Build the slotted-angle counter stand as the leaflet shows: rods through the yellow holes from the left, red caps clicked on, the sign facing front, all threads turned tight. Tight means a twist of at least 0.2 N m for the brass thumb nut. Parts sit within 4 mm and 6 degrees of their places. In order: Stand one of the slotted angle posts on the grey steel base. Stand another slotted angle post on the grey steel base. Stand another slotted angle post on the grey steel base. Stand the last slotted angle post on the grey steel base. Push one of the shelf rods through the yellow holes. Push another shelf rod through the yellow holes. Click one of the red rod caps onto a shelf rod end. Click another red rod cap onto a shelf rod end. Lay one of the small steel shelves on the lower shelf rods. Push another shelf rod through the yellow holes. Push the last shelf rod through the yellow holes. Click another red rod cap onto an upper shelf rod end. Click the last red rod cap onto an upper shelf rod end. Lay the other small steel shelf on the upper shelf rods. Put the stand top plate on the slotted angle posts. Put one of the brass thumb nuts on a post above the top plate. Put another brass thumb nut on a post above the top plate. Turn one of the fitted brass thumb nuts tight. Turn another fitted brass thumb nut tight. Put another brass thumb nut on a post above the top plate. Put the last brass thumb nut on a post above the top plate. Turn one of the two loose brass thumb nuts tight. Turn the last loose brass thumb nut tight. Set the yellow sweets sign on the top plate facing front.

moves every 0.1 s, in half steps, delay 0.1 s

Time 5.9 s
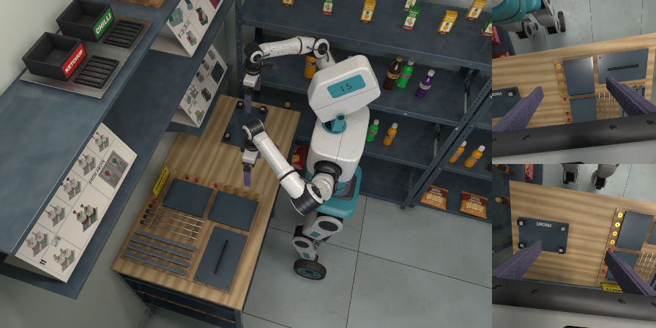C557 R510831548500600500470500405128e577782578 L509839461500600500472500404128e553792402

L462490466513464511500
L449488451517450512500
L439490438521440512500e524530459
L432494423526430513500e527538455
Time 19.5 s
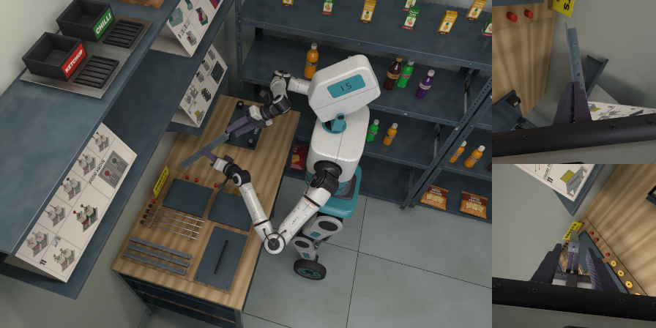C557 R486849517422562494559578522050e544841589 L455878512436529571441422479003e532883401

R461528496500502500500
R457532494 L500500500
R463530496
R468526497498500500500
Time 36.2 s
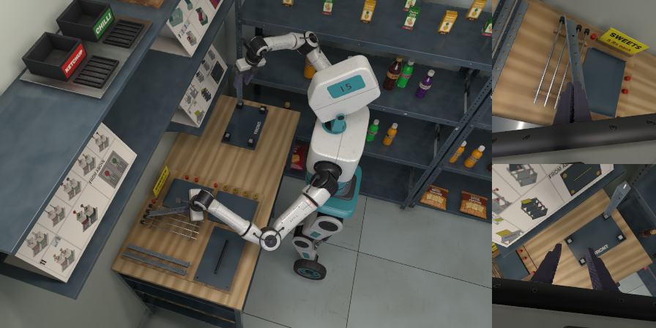C557 R497838575469594514586521545050e571803609 L439899452463588529484463592003e524872402

R508486421497534512500 L558462588522476482500
R510486421497534512500 L558462588522476482500
R508486423497536512500 L558462588524476483500
R508490423497536512500e491468435 L558462588524476483500e485516532
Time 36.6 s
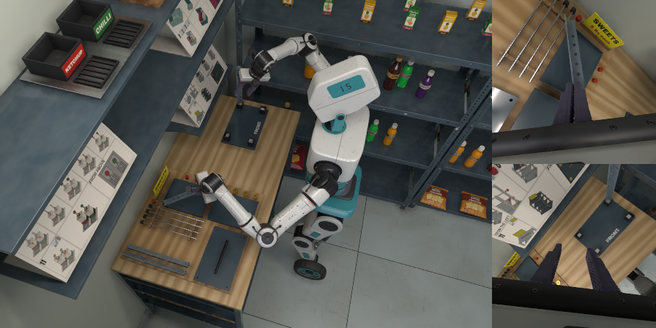C557 R498834558465591522593531520050e568797597 L451891472468588536461453579003e521873407

R510492421497534512500e500460428 L557462586522476482500
R510496421497534512500e506462421 L557464586522476482500
R510502421497536514500e509466413 L557462586524476481500e484496524
R510512421497536514500e509474411 L557460584524476481500e482490524
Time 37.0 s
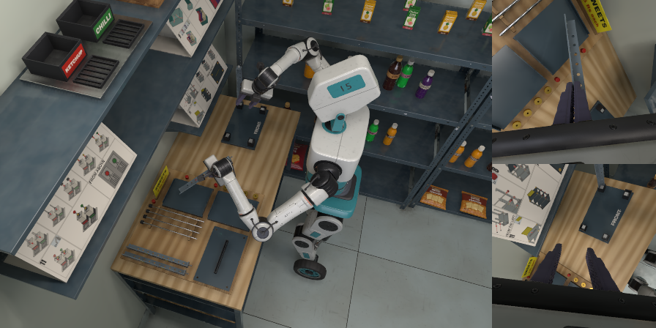C557 R500834540464588531591540494050e568788578 L464883491473585545440448561003e517875415

R508518427497532512500e502488419 L557460584522474482500
R505514455497518506500 L556462589522474484500e480494538
L556462589522476484500e481486530
L555462587524476481500
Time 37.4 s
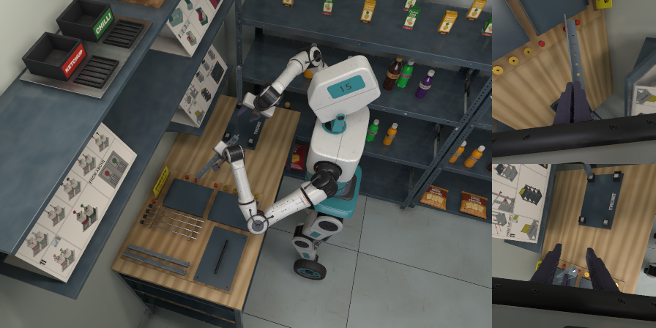C557 R501836530464586536587545480050e568787567 L477875510474580554423450539003e513873423

L553464581522476482500
R500500500500500500500 L541470562517482486500
L526480537511490493500
L512490517506496497500
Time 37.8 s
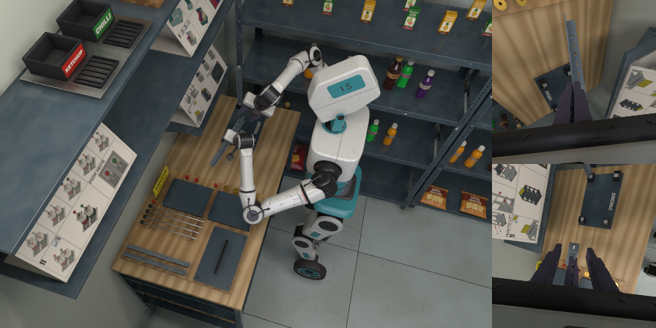C557 R501836530464586535587545480050e568787567 L486869524475576560413455521003e509872432

R500500498
hold
hold
R491522509 L500498500
R482542516
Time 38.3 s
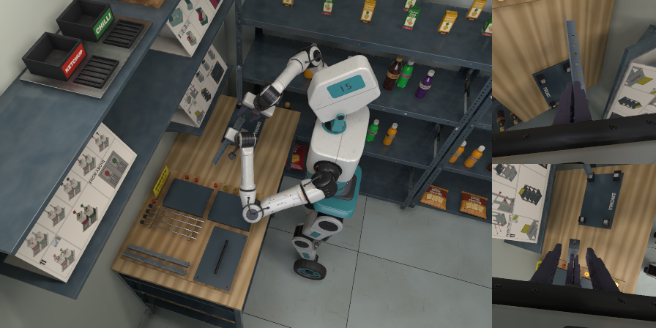C557 R501837530464586535587545480050e568788568 L487868525475576560413455520003e509872433

R480546518
R482542518
R484538516
R485534514
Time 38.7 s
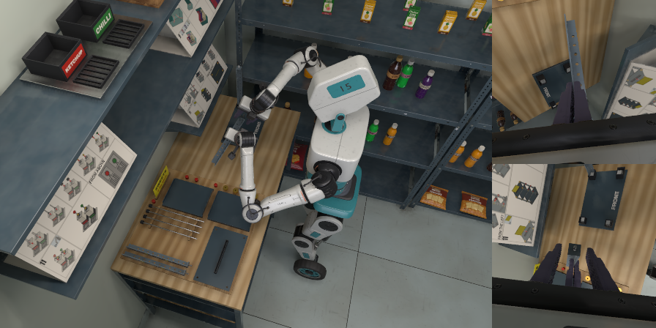C557 R497847534464586535587545480050e564791571 L487868525475576560413455520003e509872433

R493520507
R498506502
hold
R500500500498500500460
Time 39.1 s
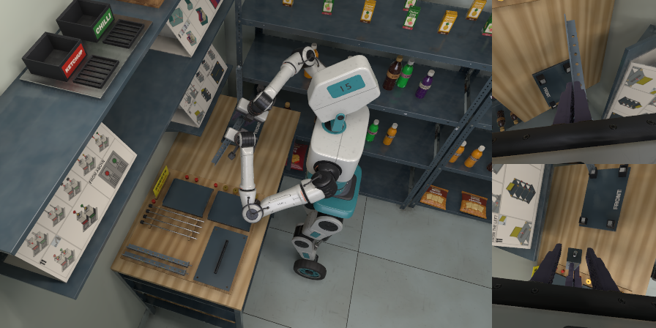C557 R495851535464586535587545480050e564792572 L487868525475576560413455520003e509872433

R500500500498500500460
R502500500500500500460
hold
R500498500500500500462
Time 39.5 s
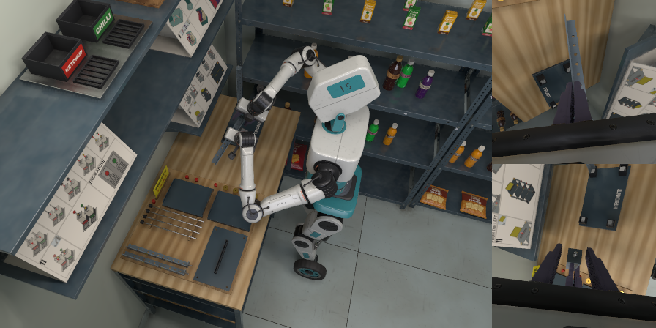C557 R495851535464586535587545479027e564792573 L487868525475576560413455520003e509872433

hold
R500500500
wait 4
L500500500502500500519
hold
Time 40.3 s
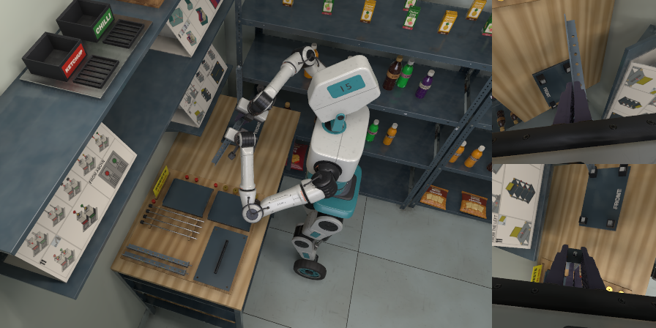C557 R495851535464586535587545479024e564792572 L487868525475576560413455520003e509872433

hold
hold
hold
hold
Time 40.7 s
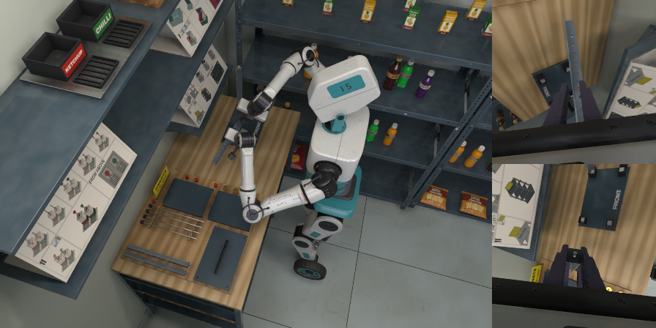C557 R495851535464587535587544479024e563792572 L487868525475575561413455520022e510872433

L503490492
L510474479
R509496525502500498500 L515460468
R525496570507504489500 L514458464e497458472
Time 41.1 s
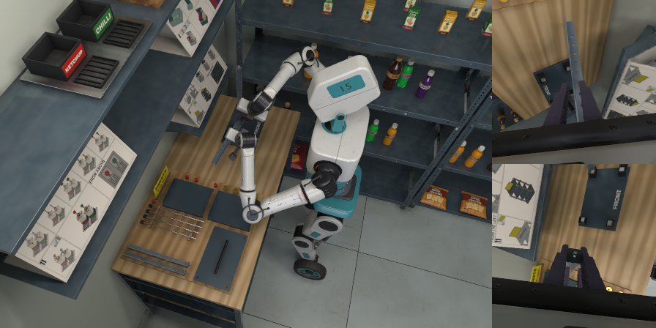C557 R496851537465587536588543480024e564792574 L488863520475575561413455520022e509870431

R537498601508506483500 L497478456502492498492e509472449
R540500608508506481500 L469514437506482495500
R539500606508506481500e532490553 L452538423510476495500
R539498604510506481500e539484542 L445544417512472495500
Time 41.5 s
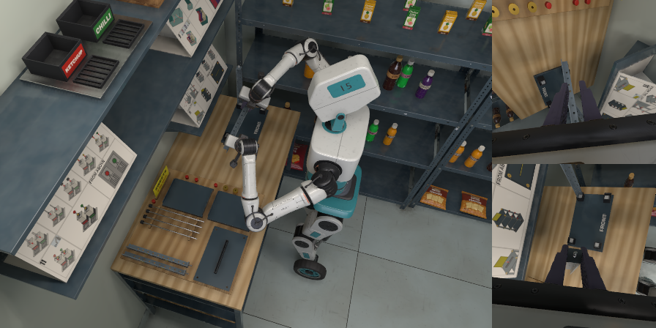C557 R504851561480588542592531478024e569791587 L483864507470573561410457508021e515870416

R539494604510506483500e535492545 L445544417512470495500
R539496606510506483500 L443542418510470495500
R538496609510506483500 L443544418510472495500
R539496606510506481500 L445544417510472495500
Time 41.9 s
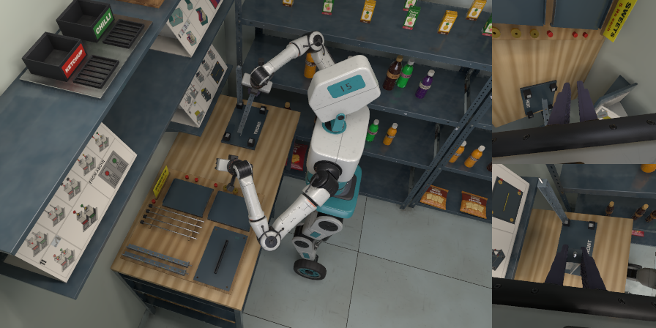C557 R513851585495587550595519476024e576791598 L470874489459569559409461484014e528876400

R539496604510506481500 L445544417510470495500
R539496606510506481500 L445542417512470495500
R539496606508506483500 L445544417512472495500
R539496604508506483500 L445544417510472495500
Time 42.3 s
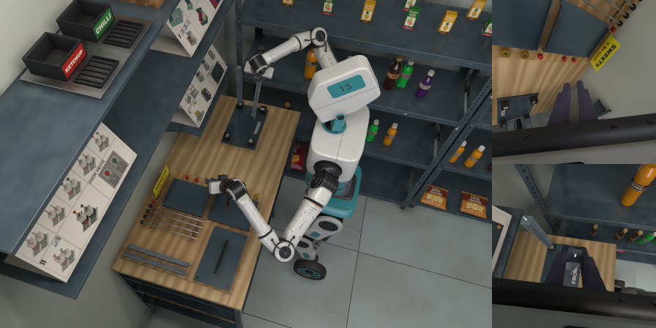C557 R522850609510583555596507472024e581794608 L458884470450566556414468461014e541877391

R531504587508504485500e519510526 L445544415509470493500
R520520556507502489500 L445544415509470493500
R509520527 L445544415510472495500
R503510508 L447544415510472495500
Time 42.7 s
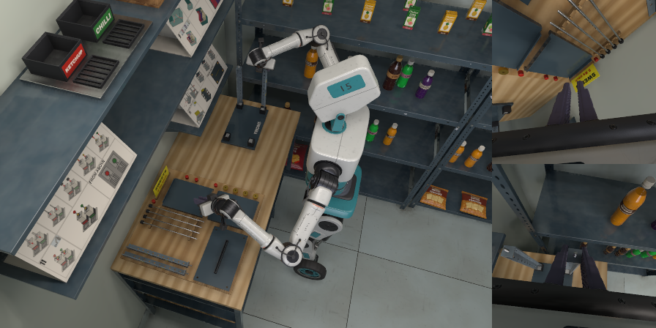C557 R527854623518579559596500471024e584796613 L445893451442565549423476441014e547880388

L447544415512470495500
L445544415512470495500
L445546415510470495500
L447544415510470495500
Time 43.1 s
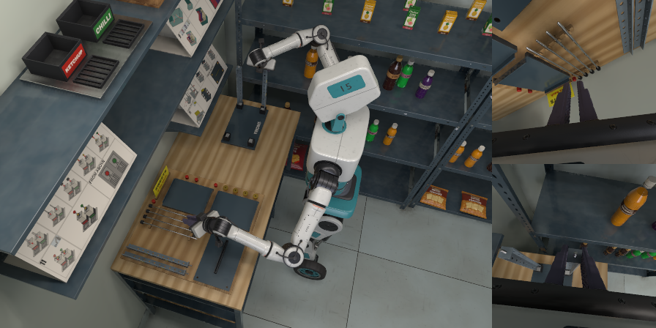C557 R527854623518579559596500471024e584796613 L433904432435564541438485423014e547883390

L447544415510470495500
L447544415510470495500
L447544415510470495500
L447544417510472495500
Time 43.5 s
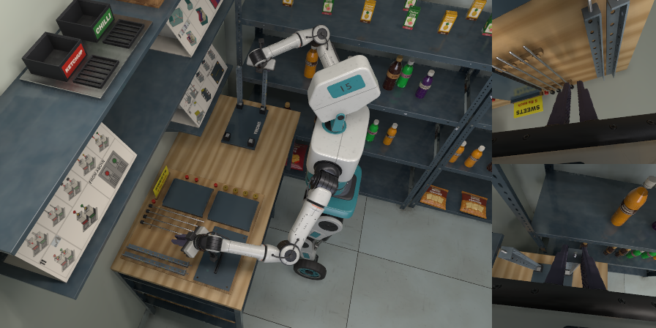C557 R527854623518579559596500471024e584796613 L421914413429564531456494411014e543885394

L454538428510476495500
L466526449506482497500
L481514470502488500500
L493504489
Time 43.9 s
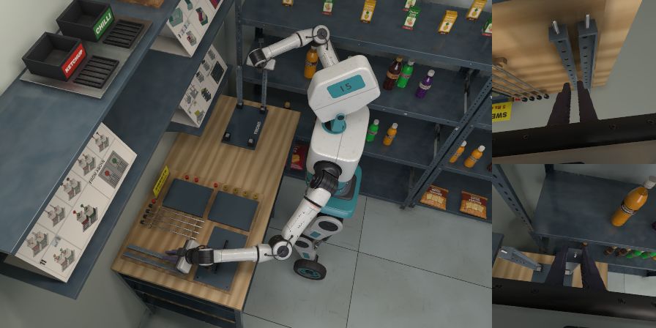C557 R527854623518579559596500471024e584796613 L414920402427564525468500405014e536884398

hold
hold
hold
hold
hold
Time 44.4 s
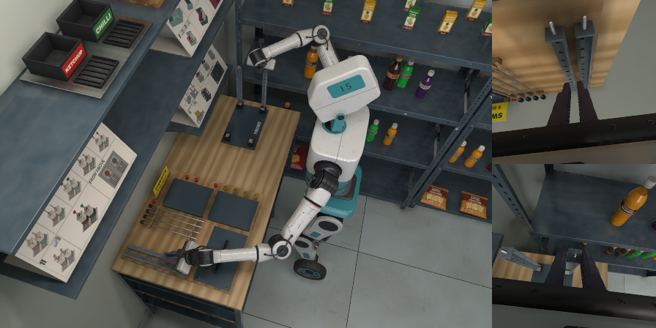C557 R527854623518579559596500471024e584796613 L413920401427564524469500405014e536884398

R500498498
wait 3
R500506500
R500514500
R502516500
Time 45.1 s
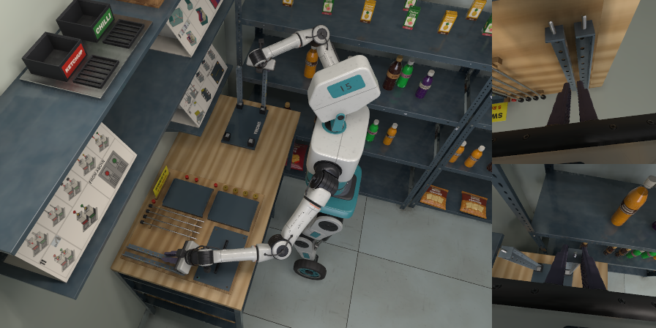C557 R527855623518579559596500471024e584797613 L413920401427564524469500405014e536884398

R502514500
R500512500
R500512500
R500520498
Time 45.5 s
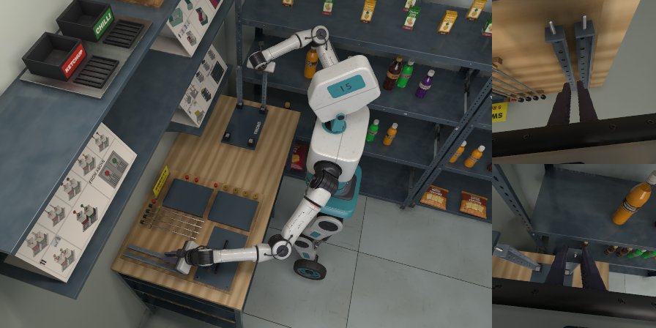C557 R527858623518579559596500471024e584798614 L413920401427564524469500405014e536884398

R500528498
R500530500
R500528500
R500518498
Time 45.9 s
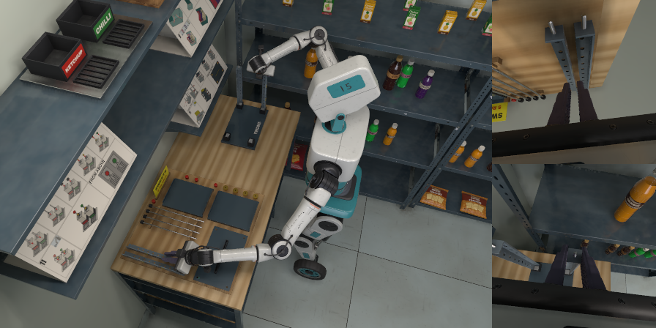C557 R527865623518579559596500471024e582800615 L413920401427564524469500405014e536884398

hold
hold
hold
R502504500498500498516
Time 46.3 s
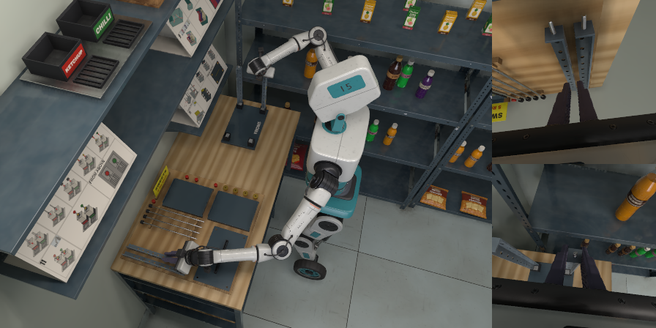C557 R527866623518579559596500471024e582800615 L413920401427564524469500405014e536884398

hold
hold
hold
hold
hold
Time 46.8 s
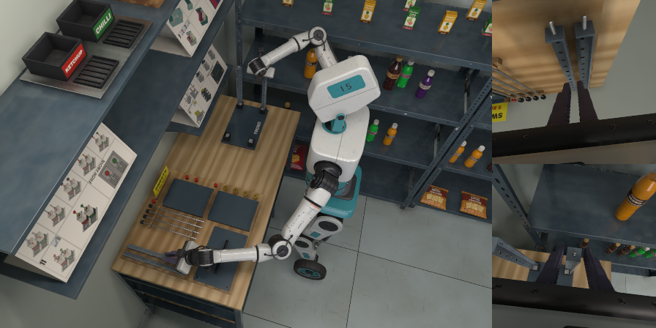C557 R528866623518579559596500471040e582800615 L413920401427564524469500405014e536884398

R500494500
R500470500
R498444500
R498430500
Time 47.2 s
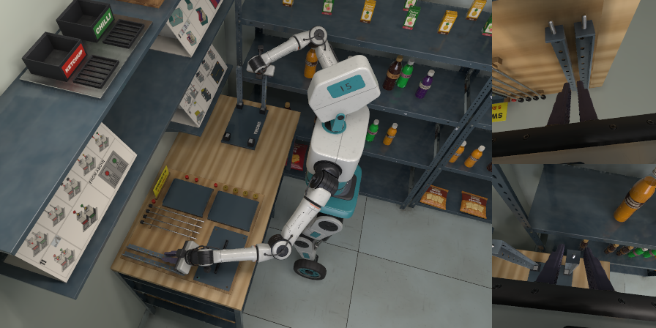C557 R527860623518579559596499471040e583798614 L413920401427564524469500405014e536884398

R500426500
R502424500e512472479
R500424500
R500452500
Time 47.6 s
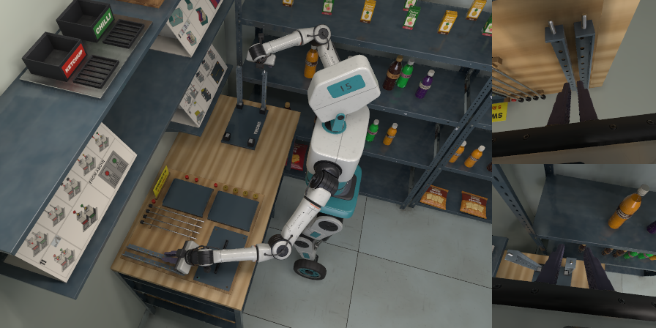C557 R527843623518579558596499471040e585793610 L413920401427564524469500405014e536884398

hold
hold
hold
hold
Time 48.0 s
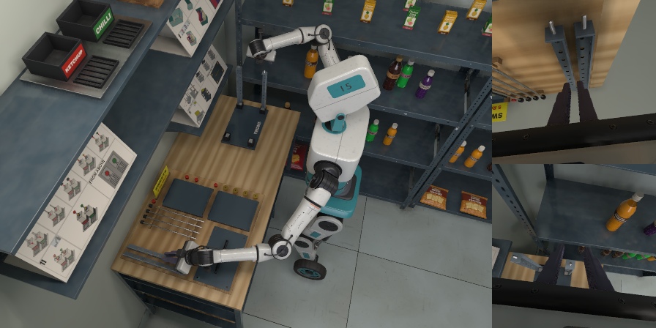C557 R527841623518579559596499471040e585793610 L413920401427564524469500405014e536884398

hold
hold
R500502500
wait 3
B500500495
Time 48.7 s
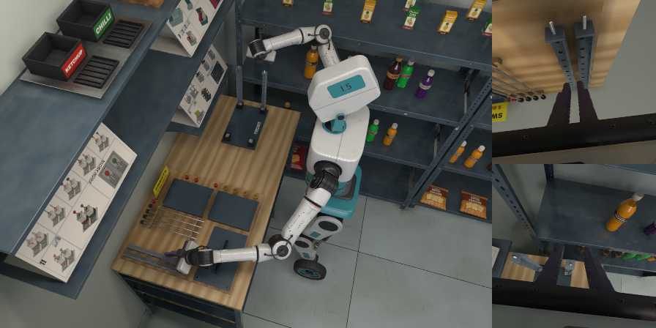C557 R527841623518579559596499471040e585793610 L413920401427564524469500405014e536884398

B500500482
L498500502 B500500464
R502502504 L498500504 B500500449
L499498506 B500500443
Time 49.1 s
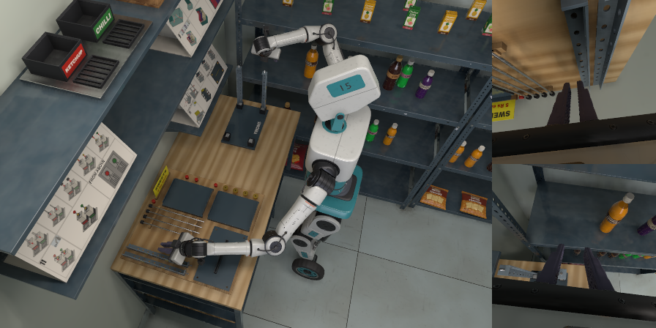C557 R540841630524579556592499461040e596793612 L404920422430564532459500409014e526884407

L500498502 B500500445
B500500454
B500500468
R498498498 B500500487
